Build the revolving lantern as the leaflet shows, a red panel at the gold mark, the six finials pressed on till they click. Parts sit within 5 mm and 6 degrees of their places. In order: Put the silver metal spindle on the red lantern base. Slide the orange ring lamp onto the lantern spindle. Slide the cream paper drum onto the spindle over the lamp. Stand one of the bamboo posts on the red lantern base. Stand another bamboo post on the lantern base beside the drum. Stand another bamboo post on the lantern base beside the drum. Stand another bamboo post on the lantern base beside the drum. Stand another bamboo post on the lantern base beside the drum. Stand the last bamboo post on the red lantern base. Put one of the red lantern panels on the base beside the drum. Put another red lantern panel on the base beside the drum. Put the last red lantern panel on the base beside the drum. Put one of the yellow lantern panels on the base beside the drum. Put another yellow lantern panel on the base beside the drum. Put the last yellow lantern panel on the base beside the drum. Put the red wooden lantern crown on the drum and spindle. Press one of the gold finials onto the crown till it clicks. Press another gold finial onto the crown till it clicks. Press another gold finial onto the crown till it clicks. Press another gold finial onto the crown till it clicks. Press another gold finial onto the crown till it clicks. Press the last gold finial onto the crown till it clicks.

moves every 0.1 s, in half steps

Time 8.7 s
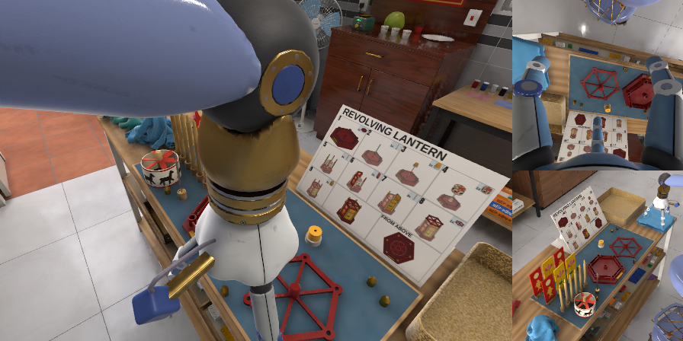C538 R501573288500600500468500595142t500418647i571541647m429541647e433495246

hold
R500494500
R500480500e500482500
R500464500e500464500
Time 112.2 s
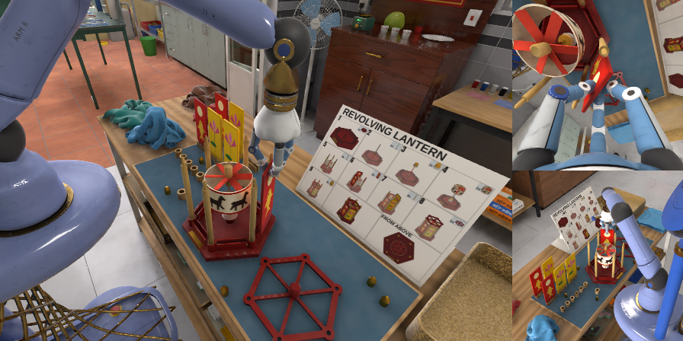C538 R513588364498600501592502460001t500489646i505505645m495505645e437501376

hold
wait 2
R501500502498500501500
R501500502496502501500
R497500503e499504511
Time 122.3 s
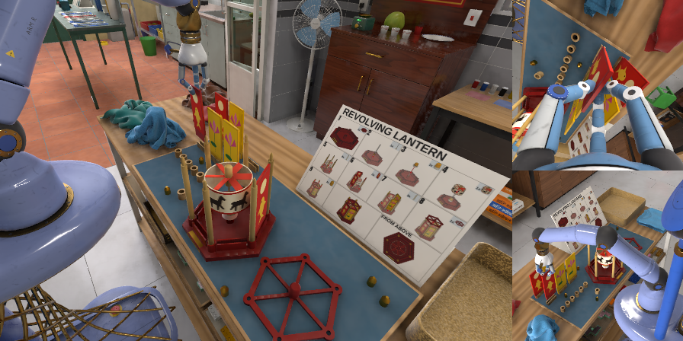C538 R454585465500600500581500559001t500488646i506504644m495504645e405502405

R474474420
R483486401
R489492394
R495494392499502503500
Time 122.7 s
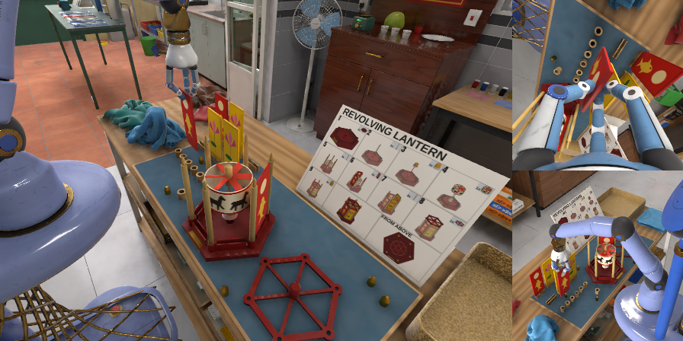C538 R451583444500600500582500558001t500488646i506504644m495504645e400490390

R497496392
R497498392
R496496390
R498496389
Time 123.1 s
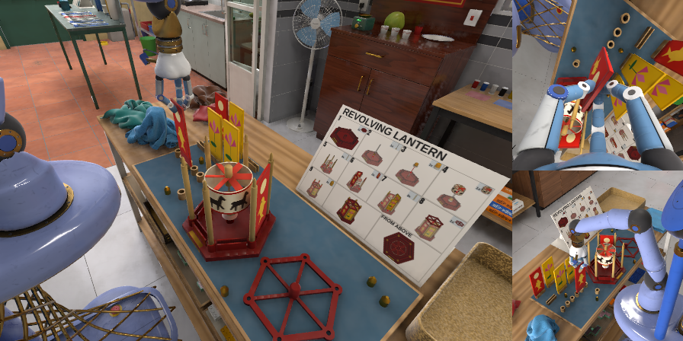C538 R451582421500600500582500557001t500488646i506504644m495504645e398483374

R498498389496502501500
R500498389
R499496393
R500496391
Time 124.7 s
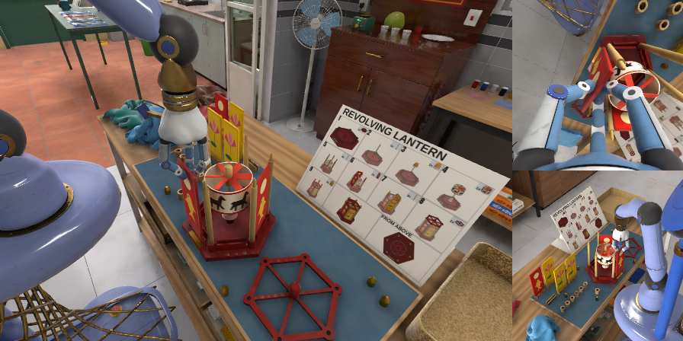C538 R469588360498600498581503559001t500488646i506504644m495504645e402481361

hold
hold
hold
hold
R499500503
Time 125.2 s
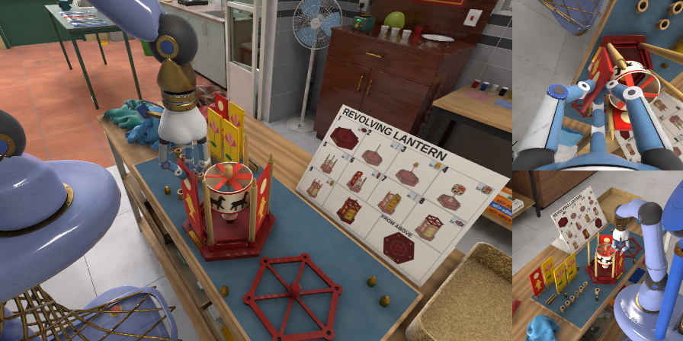C538 R469588360498600498581503559001t500488646i506504644m495504645e402481360

hold
hold
hold
R499498498500498500500
R501498497500496500500
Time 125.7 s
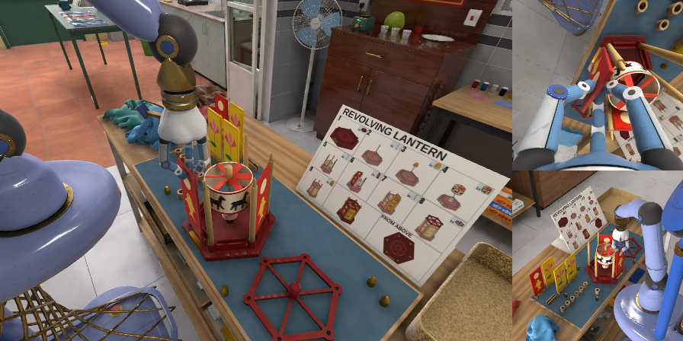C538 R469588360498600498580502560001t500488646i506504644m495504645e402481360

R504500499
R507500502
R508500506
R509500508
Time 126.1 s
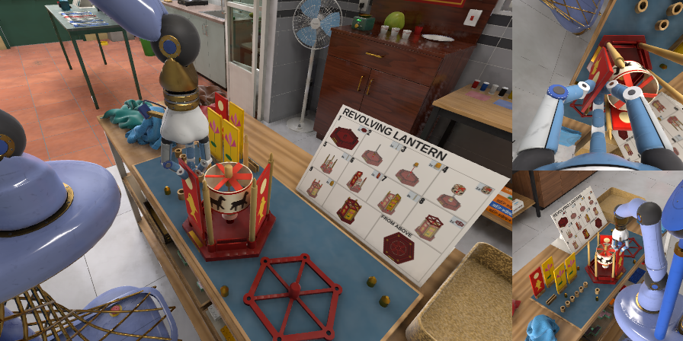C538 R470588361498600498580503561001t500488646i506504644m495504645e403481361

R511500507502500499500
R510500505
R506504504
R503508501
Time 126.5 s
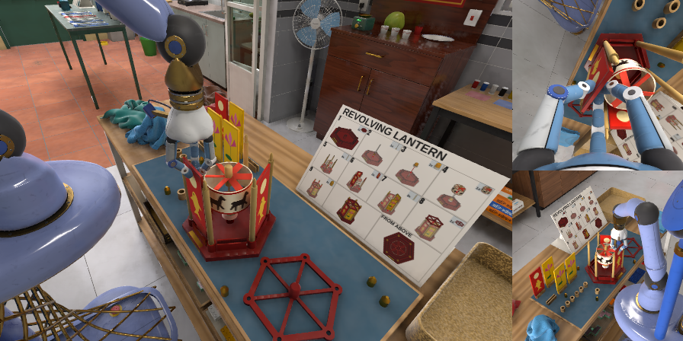C538 R472588362498600499580502560001t500488646i506504644m495504645e404482363

R500510500
R500510500
R500512500
R500512500
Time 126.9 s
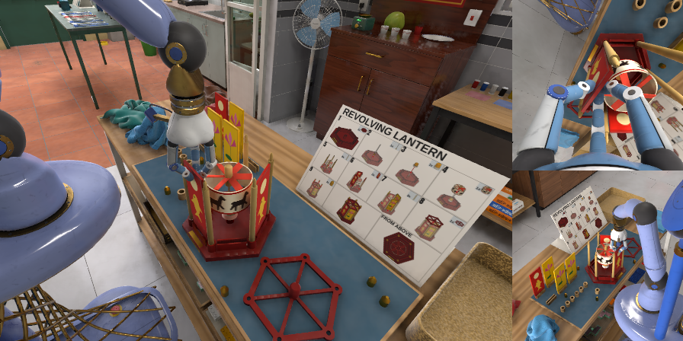C538 R472591362498600499580502561001t500488646i506504644m495504645e406482365

R500510500
R500510500
R500512500
R500512500
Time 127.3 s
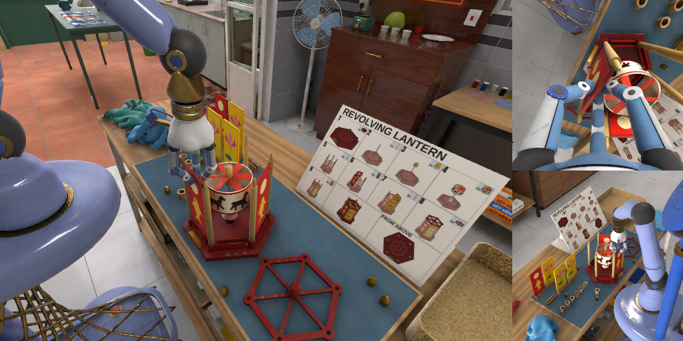C538 R472593362498600499580502561001t500488646i506504644m495504645e407483366

R500510500
R500510500
R500508500
R500504500
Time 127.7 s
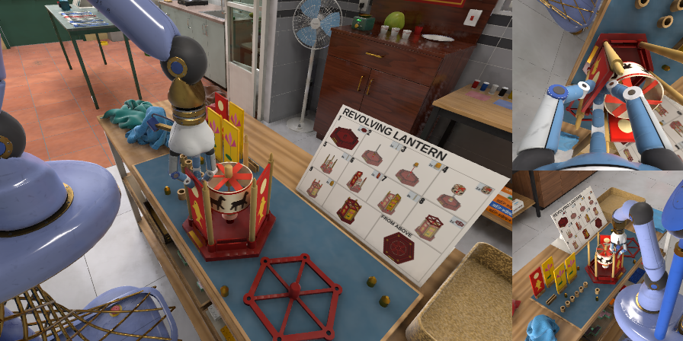C538 R472595362498600499580502561001t500488646i506504644m495504645e408483367

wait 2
Rt500511494i488492492m512492491
Rt500501499i499499499m501499499
Rt500499500i501500500m499500500
Rt500499500i501501500m499501500
Rt500499500i501501500m499501500
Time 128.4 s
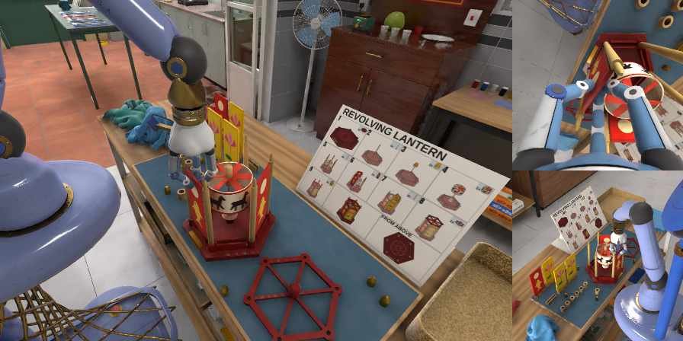C538 R472595362498600499580502561007t500485646i508506645m493506645e408483367

Rt500498500i502501500m498501500
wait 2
Ri503501501m496502500
Ri504501501m495502501
R500496500t500496500i508503501m492504501
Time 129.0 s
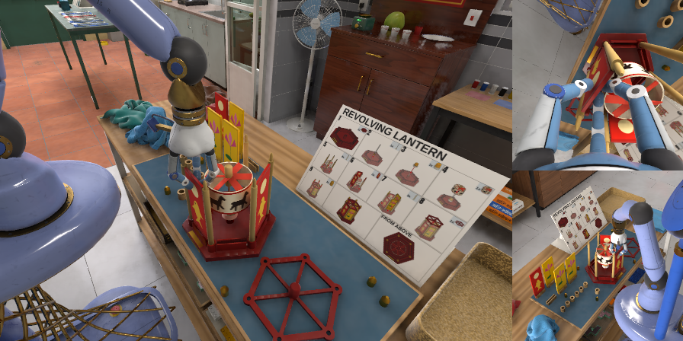C538 R472596362498600499580502561013t500484646i511507645m489508645e408483367

R500490500t500495500i507504501m493503501
R500480500
R500468500
R500456506
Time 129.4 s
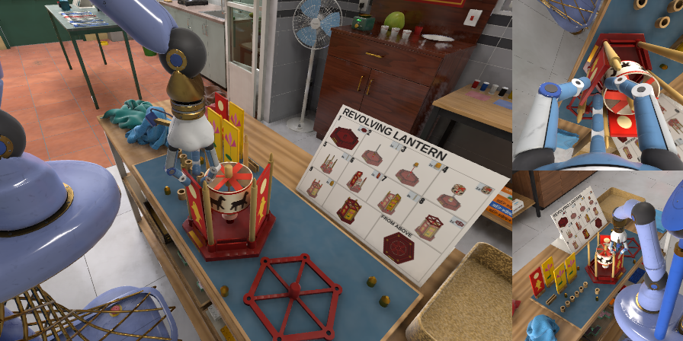C538 R472591362498600499580502561025t500479646i517511646m483510646e406482365

R503448522m499500500
R507452546
R508464575i501500500
R505476595
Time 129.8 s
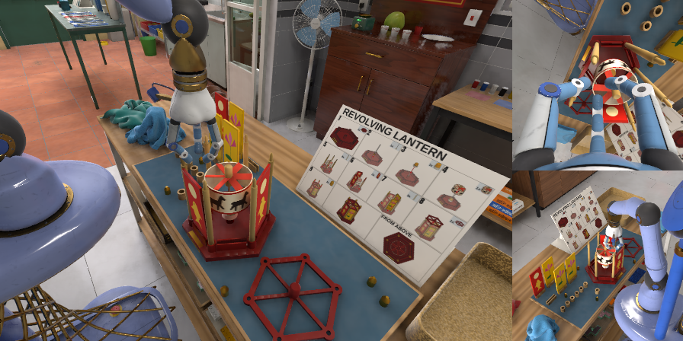C538 R473582372499600499580502560026t500479646i518511646m482510647e402481363

R504486604
R504496604
R504502604e508516556
R503506606
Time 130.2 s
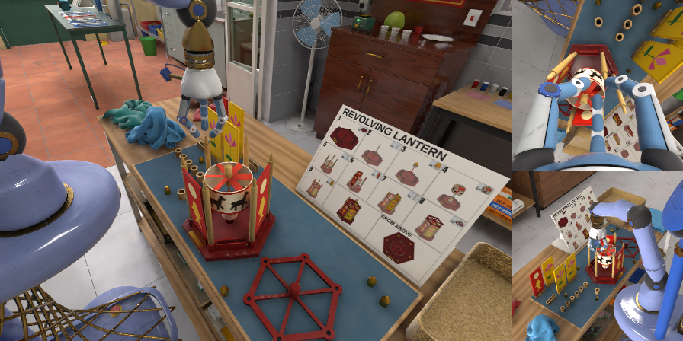C538 R474580394498600498580502561027t500479646i519511646m482510647e404484373

R502508604
R503510602
R504510604
R504510604
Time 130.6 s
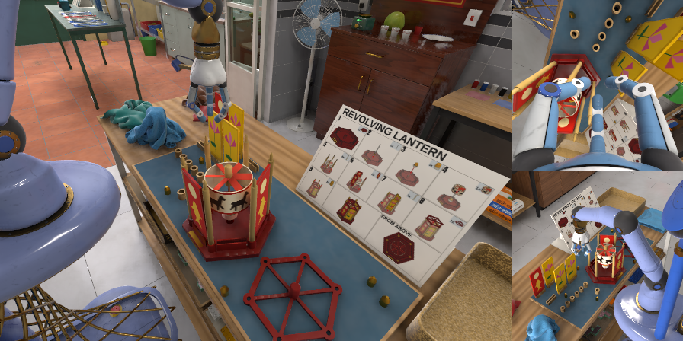C538 R474582416498600498580503561027t500479646i519511646m482510647e406489386

R503512602501502497500
R502512604
R504510604
R504510604504500499500
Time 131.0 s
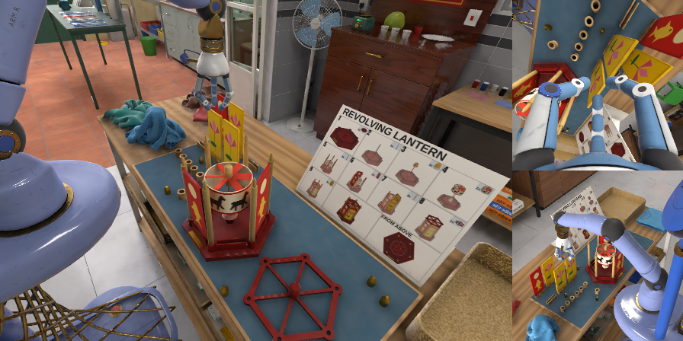C538 R474584439499600498580502560027t500479646i519511646m482510647e409498398

R503510602
R503510602e518558555
R506512603
R506512603501498497500
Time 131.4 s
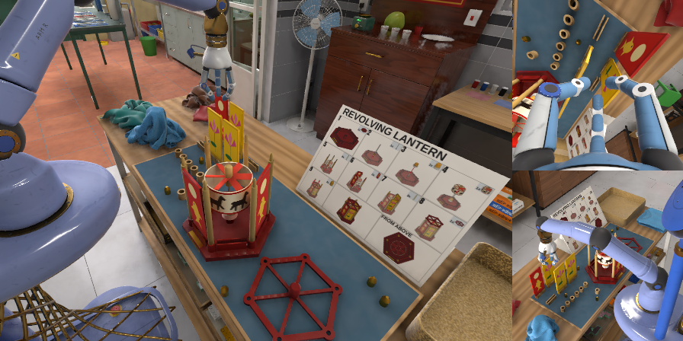C538 R474587461499600499580502560027t500479646i519511646m482510647e413511410

R507510599
R506508584
R506506563
R504504539
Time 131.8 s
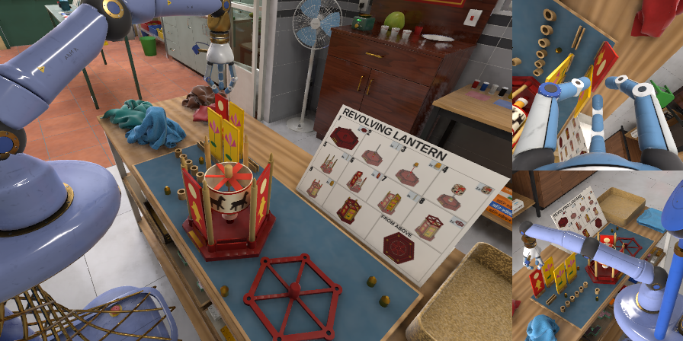C538 R474589479500600498580501561027t500479646i519511646m482510647e422528418

R504502518
hold
hold
hold
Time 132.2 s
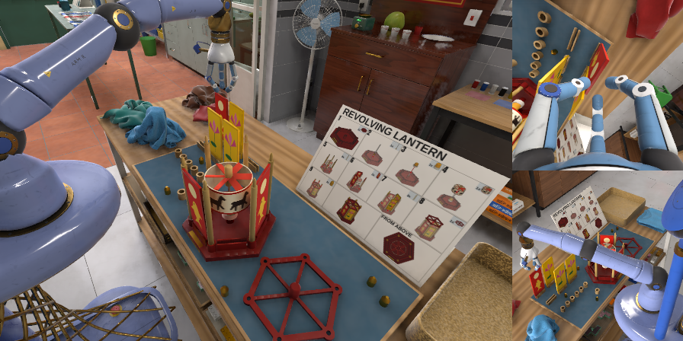C538 R475589481500600499580501561027t500479646i519511646m482510647e424532418

hold
R502498499
R501498497
R501500497
hold
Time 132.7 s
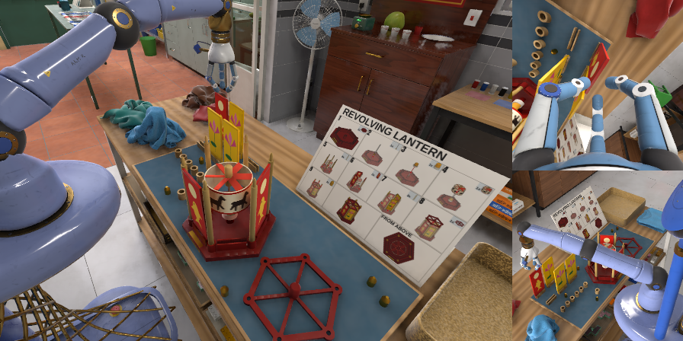C538 R475589481500600499580501561027t500479646i519511646m482510647e424531418

hold
R498516501
R496532501
R496540501
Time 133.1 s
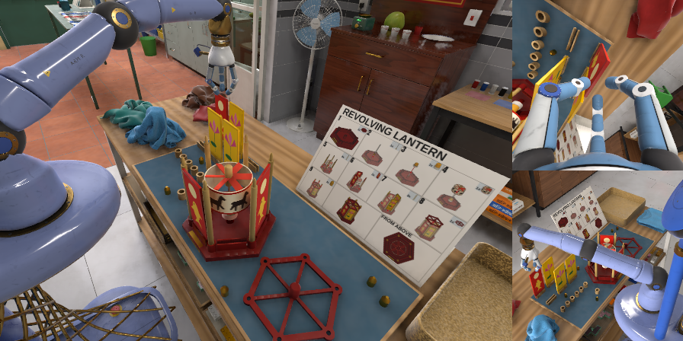C538 R475593481500600499580501561027t500479646i519511646m482510647e423531419

R498538501502500499500t500502500i498499500m502499500
R500530500t500504500i497498500m504498500
R500520500i497498500
R500510500t500504500i496498500m504498500
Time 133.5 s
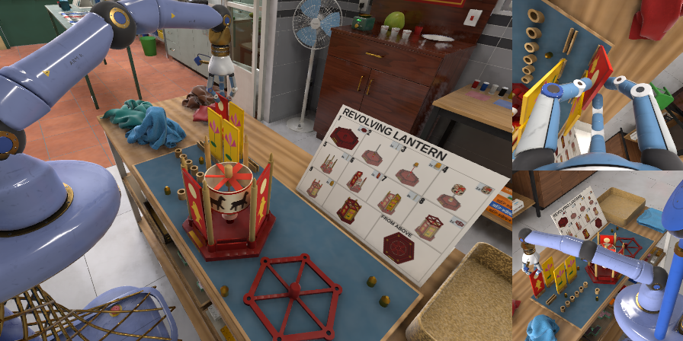C538 R474599481500600500580500561021t500482646i516509646m484509647e422531419

Rt500504500i496498500m504497500
Ri496498500m504497500
Rt500504500i496498500m505497500
Rt500504501i496498501m505498500
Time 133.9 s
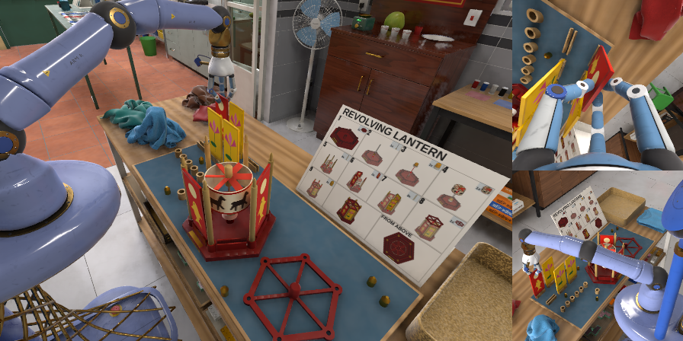C538 R474600481500600500580500561011t500486646i512507646m489506647e421531420

Rt500499500i496498500m501500499
Ri495497500m499500499
Ri495496499
Ri495496499
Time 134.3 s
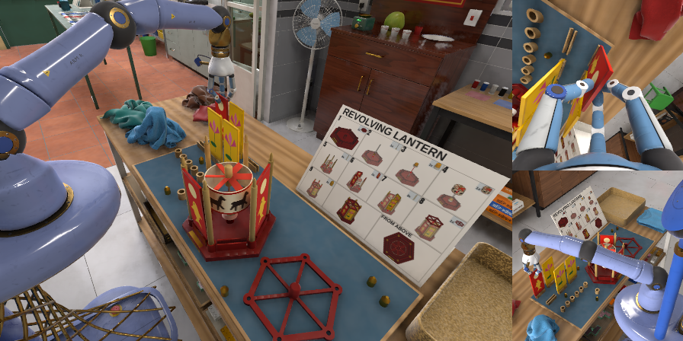C538 R474600481500600500580500561009t500485647i507505647m490506646e421531419

Rt500505498i495496496m505497497
R500498500t500513494i486491490m515491491
R500488500t500520489i479487482m523487484
R500476500t500520489i478486481m523487483
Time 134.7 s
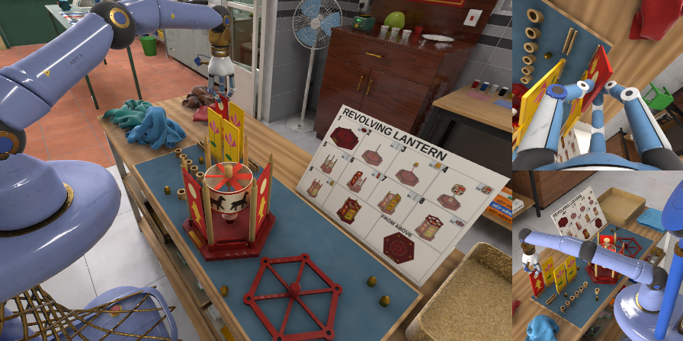C538 R474599481500600500580500561002t500487646i504504645m493504644e422531419

R500460500i478486481
R497448499t500519489
R482448491500492500500
R461454483500484500500
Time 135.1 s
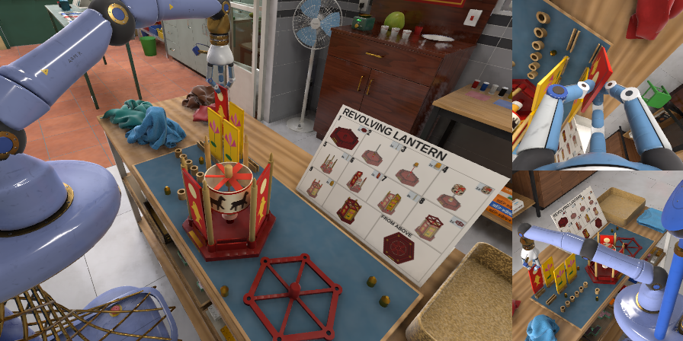C538 R473589481500600500578500562001t500487646i504504645m494504644e421527418

R435466467498476501500
R416480449498474501500e412402468
R414492435498472501500e414406454
R425498425498472501500e432418444
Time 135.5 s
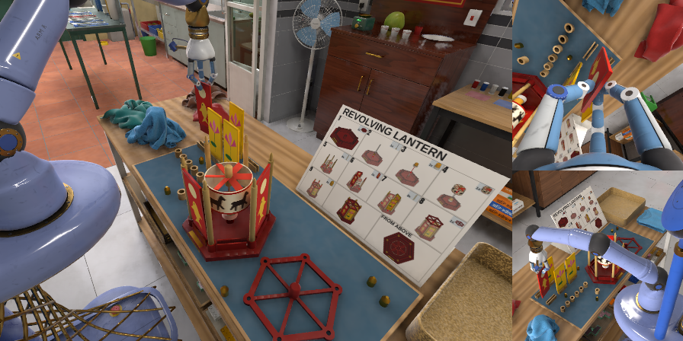C538 R458585471500600500566500575001t500487646i504503645m494504644e404507411

R456502415498472501500e458434442
R488502409496470501500
R518504406496468501500
R540504403496468501500
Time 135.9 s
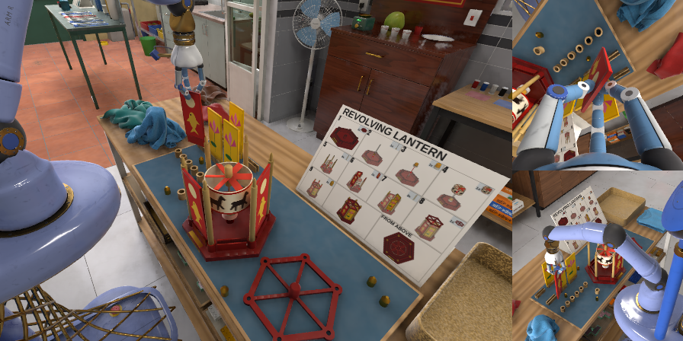C538 R454585452500600500547500588001t500487646i504503645m494504644e399495398

R551504404498468501500
R555504404498468501500
R558504406498468501500
R560504405498468501500
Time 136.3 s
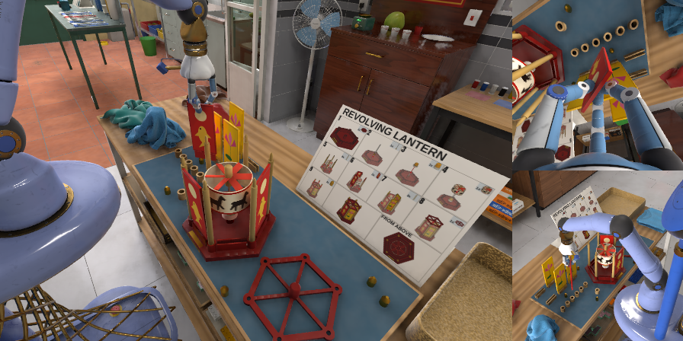C538 R466586432500600499525501597001t500487646i504503645m494504644e405491389

R558504408497468499500
R557504408497468499500e524496477
R557504408498470501500e525498481
R552504414498472501500
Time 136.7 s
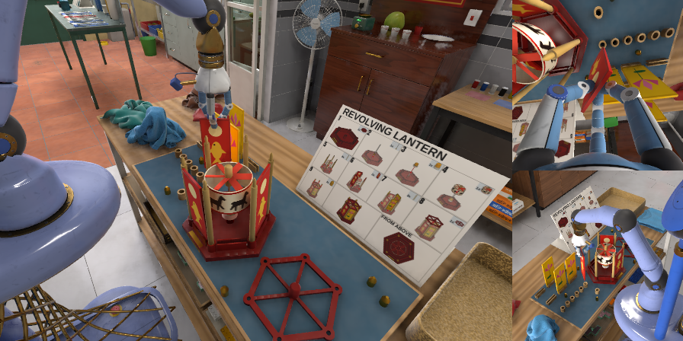C538 R478587412500600498502502600001t500487646i504503645m494504644e411489383

R543502431498476501500
R529500453499484498500
R513500477499492498500
R504500492
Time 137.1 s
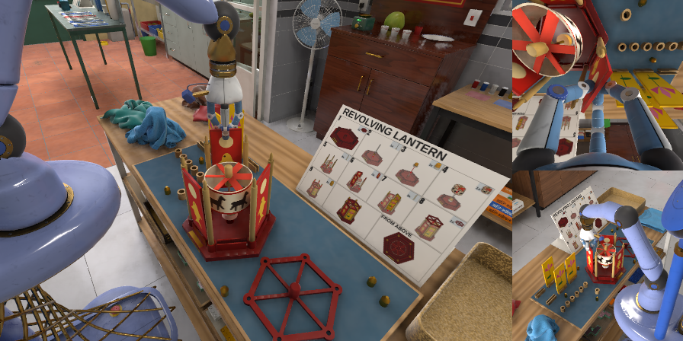C538 R485588401500600498489502599001t500487646i504503645m494504644e415489380

hold
hold
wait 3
R498500501
R499500496
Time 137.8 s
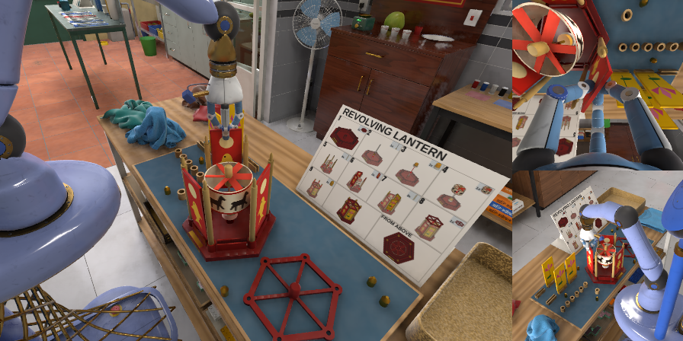C538 R485588401500600498489502599001t500487646i504503645m494504644e415489380

R499500492
R501500489
R501498489
R500498487
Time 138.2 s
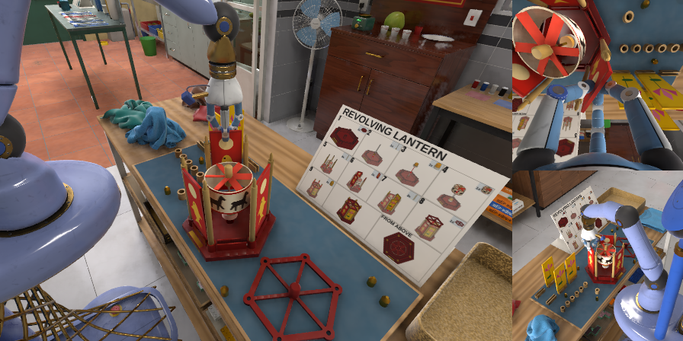C538 R485588399500600498489502599001t500487646i504503645m494504644e414489379

R500500487
R501502489
R502504493
R501508497
